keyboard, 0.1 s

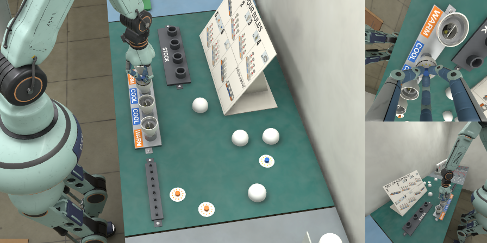R -161 1164 1118, -1 100 0, 99 1 16, 10, tips 0 -12 146, 11 7 146, -12 7 146. Base. Camera 1265, -2 78 62, 100 2 0

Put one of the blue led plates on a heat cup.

> f1 x10
